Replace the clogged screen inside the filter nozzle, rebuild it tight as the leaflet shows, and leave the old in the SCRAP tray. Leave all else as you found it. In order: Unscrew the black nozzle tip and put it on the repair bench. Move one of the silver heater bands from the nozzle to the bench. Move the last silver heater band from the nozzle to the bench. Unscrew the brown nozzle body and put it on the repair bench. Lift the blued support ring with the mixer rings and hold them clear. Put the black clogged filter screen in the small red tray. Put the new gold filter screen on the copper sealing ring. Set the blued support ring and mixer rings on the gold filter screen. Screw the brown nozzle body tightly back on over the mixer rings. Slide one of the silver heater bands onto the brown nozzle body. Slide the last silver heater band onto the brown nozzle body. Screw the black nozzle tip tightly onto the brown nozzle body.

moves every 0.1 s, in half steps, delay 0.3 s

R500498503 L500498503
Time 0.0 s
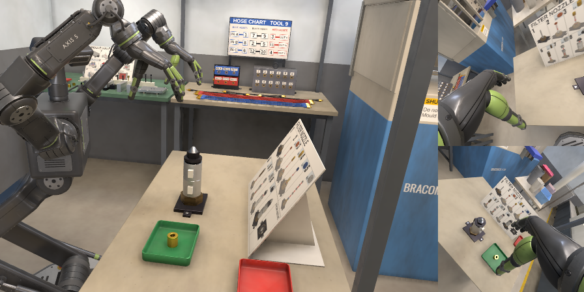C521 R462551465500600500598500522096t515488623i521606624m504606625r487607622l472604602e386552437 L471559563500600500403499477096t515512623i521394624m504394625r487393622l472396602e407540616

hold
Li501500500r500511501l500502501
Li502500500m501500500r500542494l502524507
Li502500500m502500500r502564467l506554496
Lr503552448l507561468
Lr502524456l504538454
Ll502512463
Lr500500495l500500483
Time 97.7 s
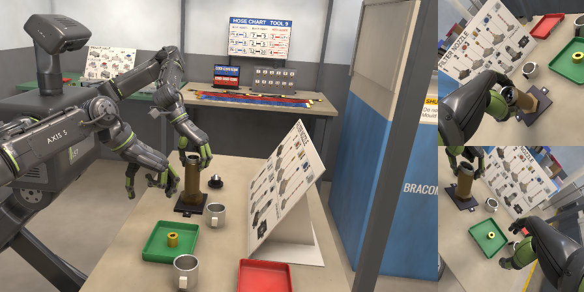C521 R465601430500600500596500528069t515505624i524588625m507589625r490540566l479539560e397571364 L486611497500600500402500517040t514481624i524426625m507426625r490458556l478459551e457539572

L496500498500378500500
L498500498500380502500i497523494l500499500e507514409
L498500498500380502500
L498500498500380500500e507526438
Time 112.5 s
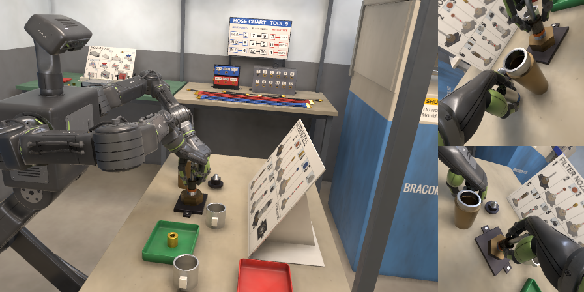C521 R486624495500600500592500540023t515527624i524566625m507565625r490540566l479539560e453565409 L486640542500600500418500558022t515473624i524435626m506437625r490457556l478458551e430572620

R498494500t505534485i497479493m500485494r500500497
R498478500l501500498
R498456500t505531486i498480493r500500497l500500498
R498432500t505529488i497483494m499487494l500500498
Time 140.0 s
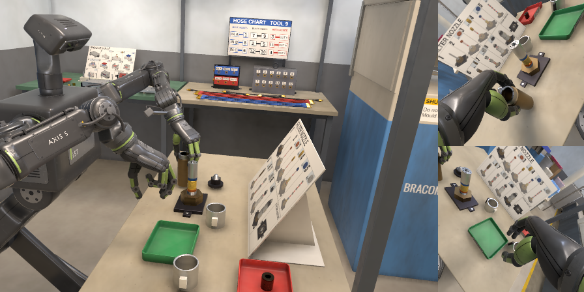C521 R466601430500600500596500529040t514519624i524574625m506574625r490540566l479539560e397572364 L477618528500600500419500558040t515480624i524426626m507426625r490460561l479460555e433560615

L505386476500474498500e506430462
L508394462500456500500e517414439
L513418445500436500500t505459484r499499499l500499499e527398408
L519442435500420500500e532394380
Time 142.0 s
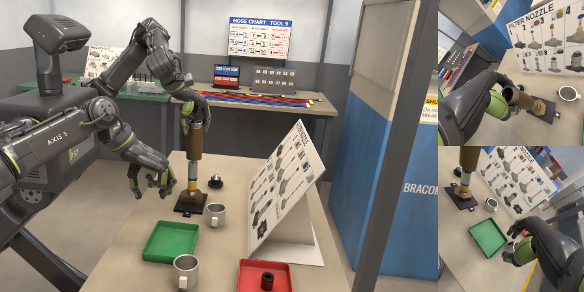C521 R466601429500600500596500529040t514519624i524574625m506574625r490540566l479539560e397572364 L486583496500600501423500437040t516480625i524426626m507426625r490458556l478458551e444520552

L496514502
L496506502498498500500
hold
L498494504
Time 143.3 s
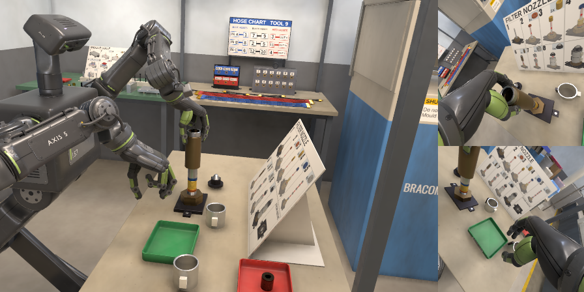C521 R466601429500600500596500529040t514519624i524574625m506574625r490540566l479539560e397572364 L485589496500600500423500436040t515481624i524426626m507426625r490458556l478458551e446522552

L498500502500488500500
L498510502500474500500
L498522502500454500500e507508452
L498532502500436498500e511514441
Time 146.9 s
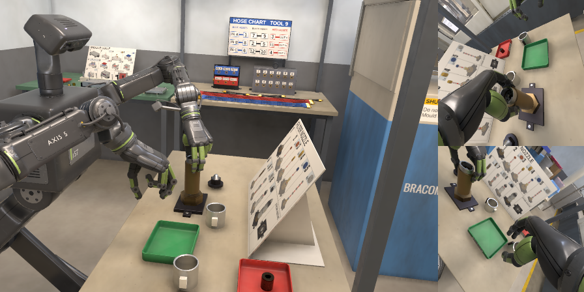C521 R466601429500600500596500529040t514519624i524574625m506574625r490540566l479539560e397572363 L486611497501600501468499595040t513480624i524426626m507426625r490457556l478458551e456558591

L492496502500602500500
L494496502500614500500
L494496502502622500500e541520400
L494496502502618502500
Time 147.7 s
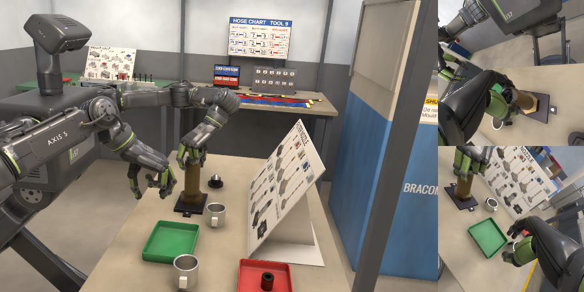C521 R466601429500600500596500529040t514519624i524574625m506574625r490540566l479539560e397572364 L485611496500600500589500546040t515482625i523427626m506428625r490457556l478458551e470573566

L494474504
Lt505459485
hold
hold
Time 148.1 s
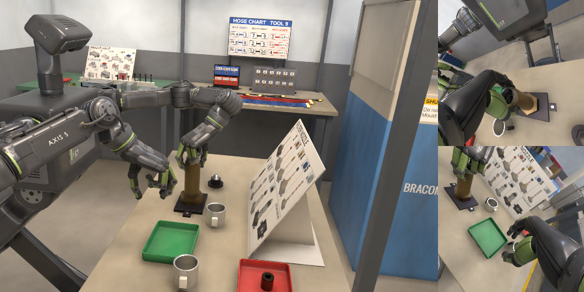C521 R466601429500600500596500529040t514519624i524574625m506574625r490540566l479539560e397572364 L485611497499600501590500543040t514482625i523427626m506427626r490457556l478458551e470572565

L494486502t503476494i499512497m500511496
L494492502498498498500t500498500i500501500m500501500
L496496502t500502500i500498500m500498500
L496502504t500503500i500496500m500496500
Lt501508499i500490500m500491500r500501502l500501501
L500502502500490500500t502506500i500493500m501492500r500501504l500502504
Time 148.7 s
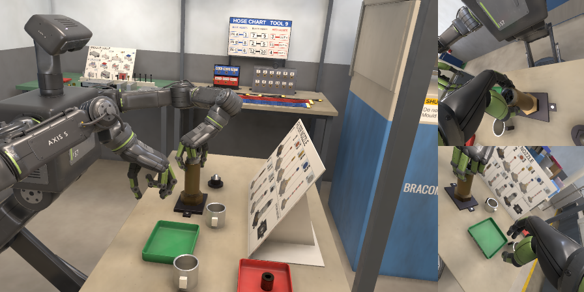C521 R465601429500600500596500529040t514519624i524574625m506574625r490540566l479539560e397572364 L485611497500600500590500544042t513484625i523426626m505427626r490457556l478458551e470572566

L500500500500450500500t502503500i500497500m501496500r500502507l500501503
L498500502500406500500t501498500l501501505e476496583
L496498504498384500500r500500503
L496496504498382500500r500500502l501501504e457474594
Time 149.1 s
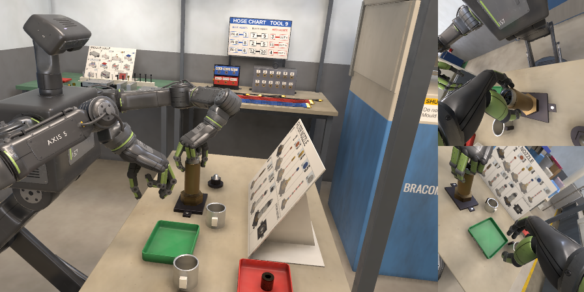C521 R465601429500600500596500529040t514519624i524574625m506574625r490540566l479539560e397572364 L485612497500600500587499550058t514491624i523418626m506418626r490458558l478460553e469573569

L496496502496392500500t500498500m500501499r500500502e458454570
L498498500496404500500t500499500r500500502l500500502
L498498500498412500500r500500502e468444530
L498498500498418500500l500500501
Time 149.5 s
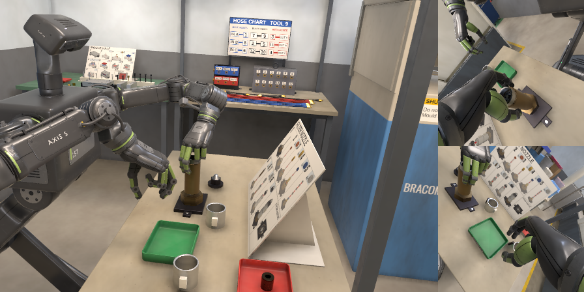C521 R465601430500600500596500529040t514519624i524574625m506574625r490540566l479539560e397572364 L485612497500600501523499597055t515488624i523419626m506418626r490459563l479461558e461567588

L496496500498420498500
L496498502500422500500
L498498502500420500500e492438466
L500500500500418500500
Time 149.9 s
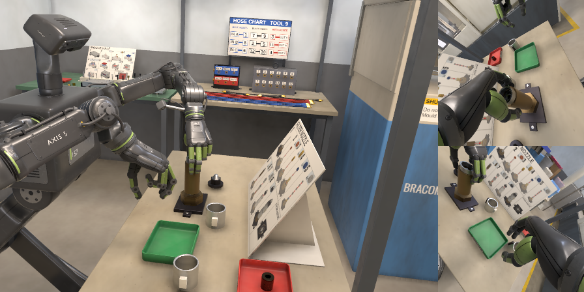C521 R465601429500600500596500529040t514519624i524574625m506574625r490540566l479539560e397572364 L485612497500600500460500592054t515488624i523419626m506419625r490459566l479461559e455555592

L498498500500412500500
L498498502500400500500e512454417
L500498502500388500500
L498498502500382500500e512460381
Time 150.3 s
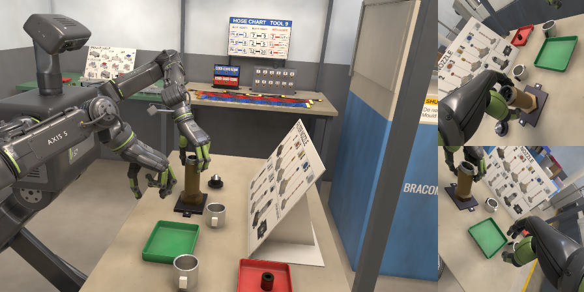C521 R465601429500600500596500529040t514519624i524574625m506574625r490540566l479539560e397572364 L485612497500600500416500554054t515488624i523419626m506419625r490459566l479461560e455544583

L498498500500380500500
L498498502502380500500e506488386
L496498502502380500500
L496498502500380500500
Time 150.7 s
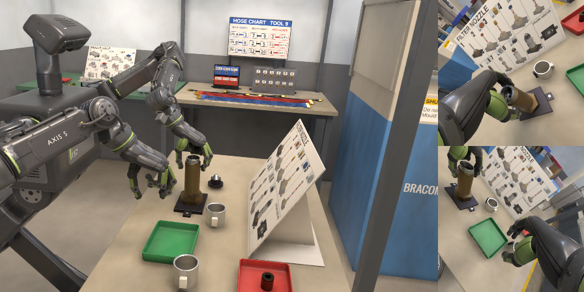C521 R466601429500600500596500529040t514519624i524574625m506574625r490540566l479539560e397572364 L485612497500600499403500475054t515488624i523419626m506419625r490459566l479461560e457536560

L496500502500380502500e510522425
L496500502500380502500e507522436
L496498498498394500500
L496498500498440500500
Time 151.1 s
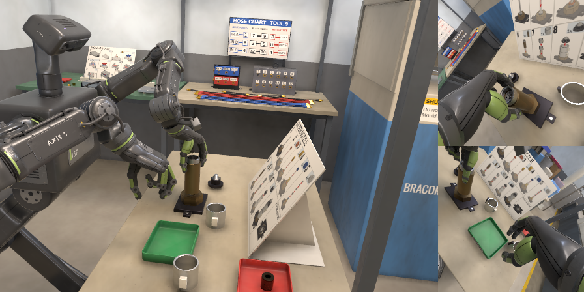C521 R465601429500600500596500529040t514519624i524574625m506574625r490540566l479539560e397572364 L485612497501600500457500409054t515488624i523419626m506419625r490459566l479461560e459538542

L498498502500482502500
L498498502500498500500
hold
L498498502
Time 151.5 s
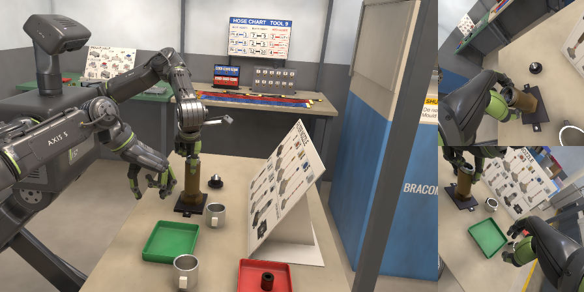C521 R466601429500600500596500529040t514519624i524574625m506574625r490540566l479539560e397572364 L485612497500600500516500401054t515488624i523419626m506419625r490459566l479461560e460542536

Lt500495500i500505500m500505500
hold
L498498502500502500500t500495500i500505500
Lt500499500i500501500m500499500
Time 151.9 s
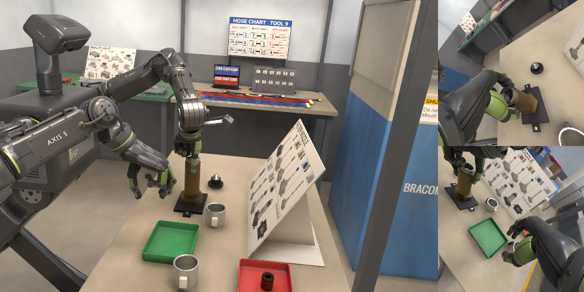C521 R465601429500600500596500529040t514519624i524574625m506574625r490540566l479539560e397572364 L485612497501600500517500401053t515487624i523419626m506419625r490459566l479461560e460542536

L498498502500516500500t501488498i500505499m500504499r500500499l500500499
L498498502500560500500t502474494i499512497m500511497r500500497l500500497e486474509
L498498504500600500500t503461487i498519495m499518494l501500497e479458525
L496498504500616500500t502465489i498518496m500515495r500500497
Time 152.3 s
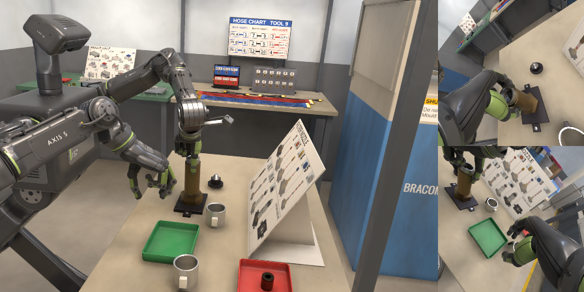C521 R465601429500600500596500529040t514519624i524574625m506574625r490540566l479539560e397572364 L485612496500600500515500401046t515484624i523424626m506423625r490459566l479461560e460541537

L498498504500618500500t502466490i499518496m500515496r500500497l501499498
L498498504500620500500t501470492i499516497m500514497l501500498
L498498502500620500500t500475493i499514497m500511497r500500497l500500498
L498498502500620500500t499480496i499511498m500509498r500500497l500500498
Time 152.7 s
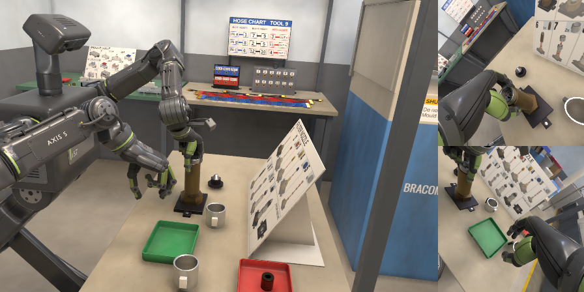C521 R465601429500600500596500529040t514519624i524574625m506574625r490540566l479539560e397572364 L485612496500600500446500416040t516481624i523425625m506426624r490459562l479461557e457534546

L496498502500618500500t499486498i499508499m500507499l500500498e492526615
L496498500500614500500t498490498i500507499m500505499r500499497l500499498
L496498500498608500500t498492499i500506499m500504499l500499498e487544603
L496498500498596502500t499494499i500505499
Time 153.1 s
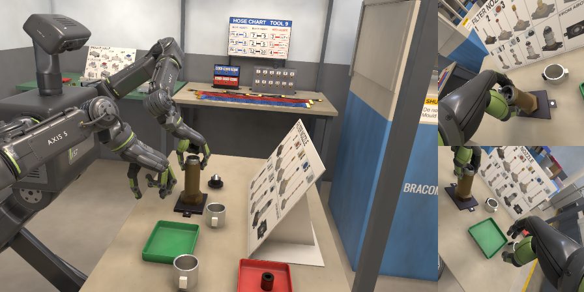C521 R466601430500600500596500529040t514519624i524574625m506574625r490540566l479539560e397572364 L485612497500600500401500488041t516481624i524425625m506426625r490460559l479460554e456537569

L496498500498586502500t500491499i499507499m500506498r499499499l500499499
L496498500498582500500t501487498i499510499m500509498
L496498502498578500500t502484497i499511498m500509497r499498499
L496498500498576502500m500509497l500499500e513562523
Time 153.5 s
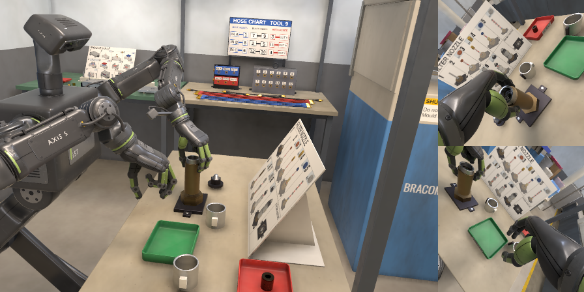C521 R466601430500600500596500529040t514519624i524574625m506574625r490540566l479539560e397572364 L485612497500600501420499560042t514481624i524424625m506424625r491459557l479459552e454546586

L496498500498574502500t503485497i499510498e525584513
L496496500498578502500t503485497m500508498
L496496500500584502500i499509499
L496496500500592502500
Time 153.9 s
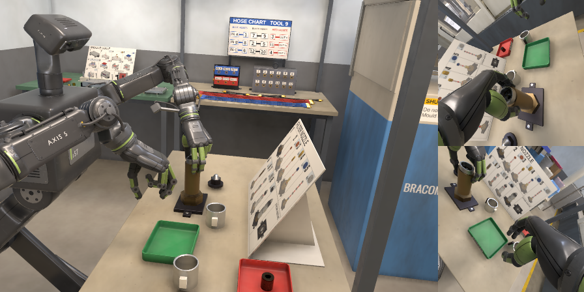C521 R466601429500600500596500529040t514519624i524574625m506574625r490540566l479539560e397572364 L486612497501600501465500594041t514481624i524425625m506425625r490457556l478458551e456559591

L496496500500604502500
L496496502500614502500
L496496502500620502500e539516398
L496496502500610502500t502485497i499508498m501506498
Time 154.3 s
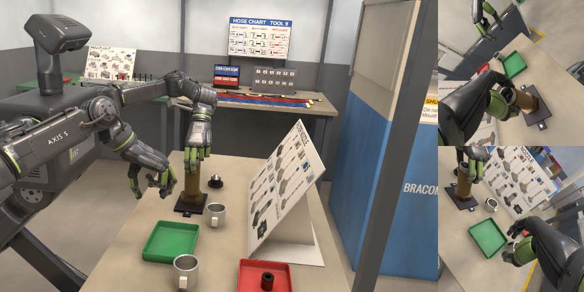C521 R466601429500600500596500529040t514519624i524574625m506574625r490540566l479539560e397572363 L486612497501600501528499596041t515482624i524425626m506426625r490457556l478458551e464570583

L494496502500566500500
L494496502500524500500t501486498i499507499m500505499
Lt500483497
Lt501480497i500507499m500505499
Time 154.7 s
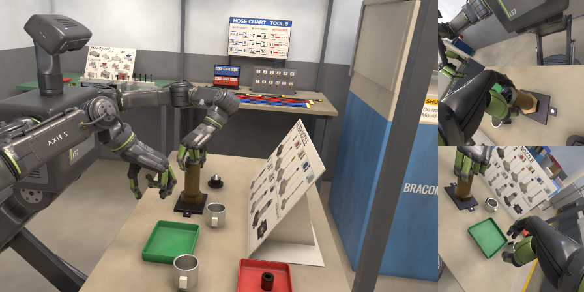C521 R466601429500600500596500529040t514519624i524574625m506574625r490540566l479539560e397572364 L485612496500600499588501547042t516483624i523426625m506427625r490457556l478458551e470573566

Lt501486498i500505499m500504499
L496496502502498500500t501496500i500502500m500501500
Lt501502500i500499500m500499500
Lt500504500i500496500m500496500
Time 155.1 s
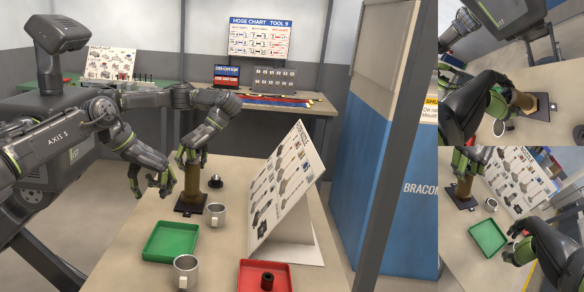C521 R466601430500600500596500529040t514519624i524574625m506574625r490540566l479539560e397572364 L485612496500600499590501543042t515483624i523426626m506427625r490457556l478458551e470573565

L498498502500486500500t500504500i500494500m500495500
L500500502500444500500e487492551
L500500504500402500500t501502500
L498498506500382500500t501500500i500498500m500498500r500502502l500501502
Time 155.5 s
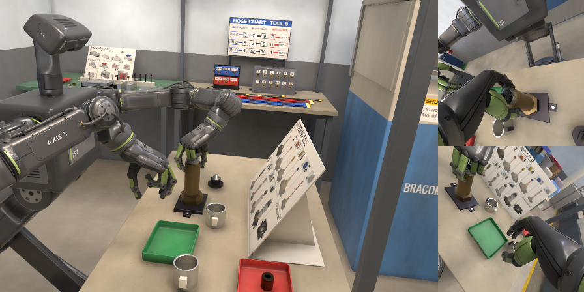C521 R465601429500600500596500529040t514519624i524574625m506574625r490540566l479539560e397572364 L485612496500600500590500544048t515487625i523424626m506424625r490457556l478458551e470573566

L498498504500382500500t500499500r500501504l500501503e459474590
L498496502498394500500m500498500r500502507l501502505e458454570
L498496500498404498500l501501503
L498498500498410500500r500500504
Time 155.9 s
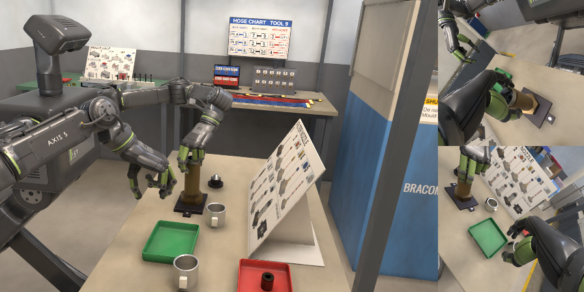C521 R465601430500600500596500529040t514519624i524574625m506574625r490540566l479539560e397572364 L485612497500600501541499591054t516489625i523420626m506421625r490458557l478458552e463570584

L498498500498416500500r500500502l501501503e475444513
L498498502498422500500r500500502
L498498502498422498500e487444483
L498500502500420500500r500500502l500500502e492438466
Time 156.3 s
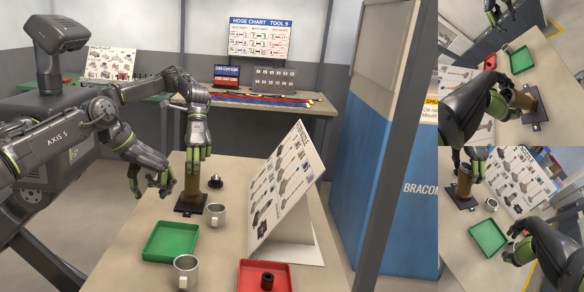C521 R465601429500600500596500529040t514519624i524574625m506574625r490540566l479539560e397572364 L485612497500600501472499596054t516488625i523419626m506419625r490459563l478460556e456558591

L498498502500418500500r500501501
L498498500500410500500
L498498500500398500500e513454413
L498498502500388500500
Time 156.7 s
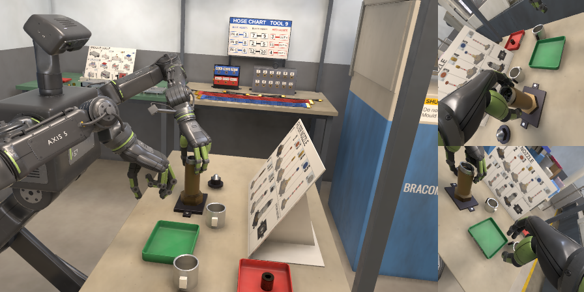C521 R465601430500600500596500529040t514519624i524574625m506574625r490540566l479539560e397572364 L485612497500600500424500565054t516488625i523419626m506419625r490459566l479461559e454546586

L500498502500382500500e512462381
L498498502500380500500
L498498502502378500500
L496500502502380502500e507504398
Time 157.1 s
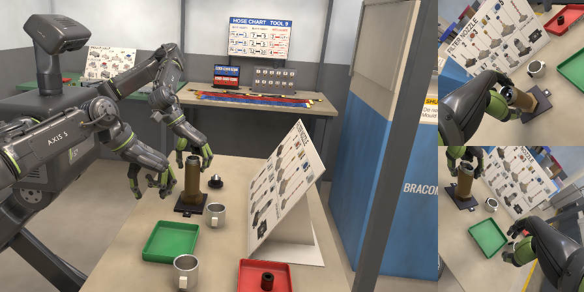C521 R465601429500600500596500529040t514519624i524574625m506574625r490540566l479539560e397572364 L485612497500600499400500495054t515488625i523419626m506419625r490460566l479461560e457538566

L496500502500380502500
L496498500500380500500
L496498500500380502500e507524440
L496498500500398502500
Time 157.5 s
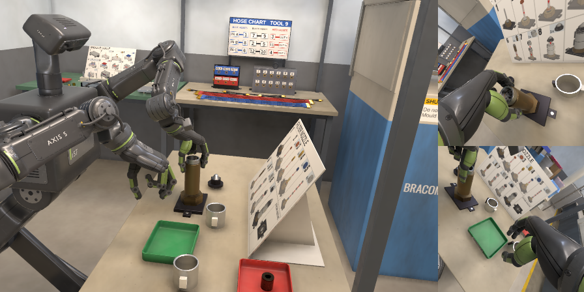C521 R465601429500600500596500529040t514519624i524574625m506574625r490540566l479539560e397572364 L485612497500600500440500420054t515488625i523419626m506419625r490460566l479461560e459538545

L498498502500444500500
hold
hold
hold
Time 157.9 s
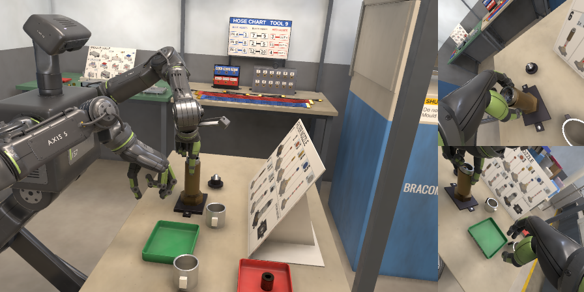C521 R466601429500600500596500529040t514519624i524574625m506574625r490540566l479539560e397572364 L485612496500600500515500401054t516488625i523419626m506419625r490460566l479461560e460542536

Lt499495500i500505500m500505501
Le504508502
Li500505500m500505500
L498498502500510500500t500496500i500504500m500504500
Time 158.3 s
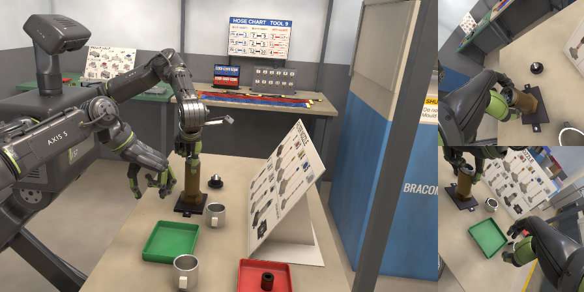C521 R465601429500600500596500529040t514519624i524574625m506574625r490540566l479539560e397572364 L485612497500600500516500401054t515488625i523419626m506419625r490460566l479461560e460542536

L498498502500550500500t501494499m500504499
L498498502500594500500t502481496i499509498m500509497r500499498l500500498e498486534
L498498502500616500500t502470492i499515496m500514495r500500497l501500497
L498498502500618500500t501474493m500513496
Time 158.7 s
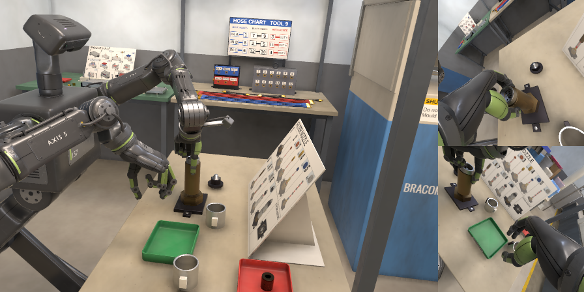C521 R466601429500600500596500529040t514519624i524574625m506574625r490540566l479539560e397572364 L485612496500600500509500400044t515484625i523425626m506425626r490460566l479461560e461542538

L498496502500618500500t500476494i499515497r500500497l501499497e492482579
L498496502500620500500t500480495i499513498m500511497r500500497
L498498502500620500500t499482496i499511498m500510497l500500498e489504605
L498498500498618500500t499485497i499509498m501508498r500500497l500500498
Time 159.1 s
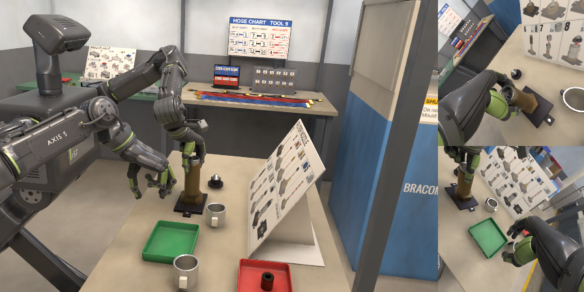C521 R465601429500600500596500529040t514519624i524574625m506574625r490540566l479539560e397572364 L485612497500600500432500426040t516481624i524425625m506426625r490460563l479461557e460539552

L496496500498616500500t499488498i499508499m501507499l500500498e486532613
L496496500500614500500t500490499i499507499m501506499r500499497l500499498
L494498500500602500500t501491499l500499498
L494498500498590500500t501492499r500499498l500499498e485540565
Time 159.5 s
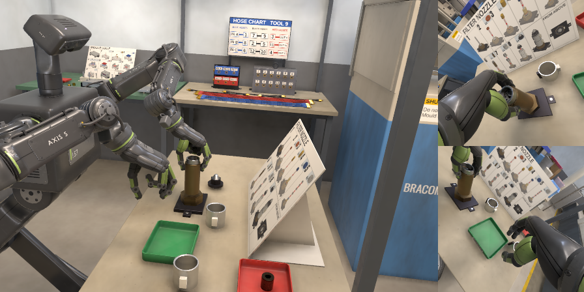C521 R466601430500600500596500529040t514519624i524574625m506574625r490540566l479539560e397572364 L486612497500600500400500505041t514481624i524425625m506426625r490460560l479460554e457543575

L494496500498584502500t501493499i499506499m500506498
L494496500498580502500i499507499r500499499l500499499
L496496500498578502500t502494499r500498499e513564519
L496496500500578502500t502492499e524578505
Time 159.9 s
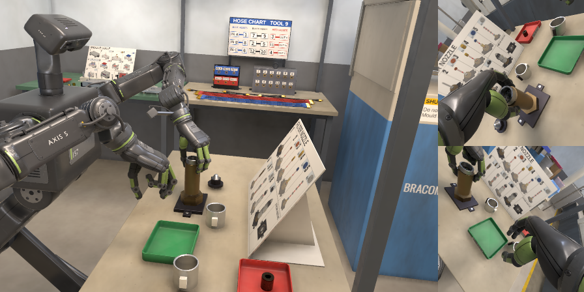C521 R466601430500600500596500529040t514519624i524574625m506574625r490540566l479539560e397572364 L486612497501600501429500571041t514481624i524425625m506425626r490459557l478459552e455551589

L496496500500582502500
L496496500500586502500t502489498i499507499m500507498
L496496500500592502500
L496496502500604500500e539534434
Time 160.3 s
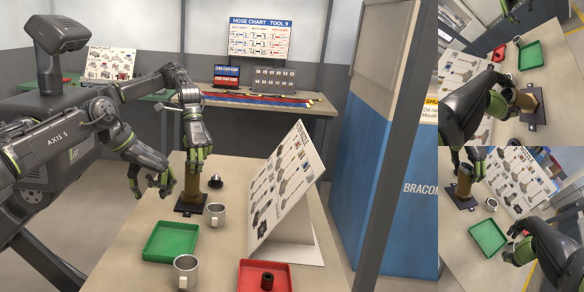C521 R466601429500600500596500529040t514519624i524574625m506574625r490540566l479539560e397572363 L486612497501600501480499598042t514482624i524425625m506426625r490457556l478458551e459565591

L496496502500616500500
L496496502500620500500e539512396
L496496502500606500500t501488498
L496496502500562500500m501505499
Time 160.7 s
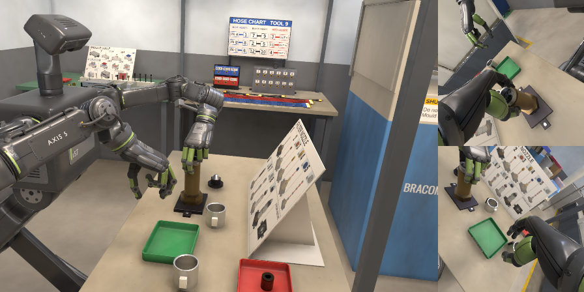C521 R466601429500600500596500529040t514519624i524574625m506574625r490540566l479539560e397572364 L486612497500600500549500587041t515482624i524426625m506426625r490457556l478458551e466573578

Lt499488498
Li499505499
hold
Lt500492499i500503499m500503499
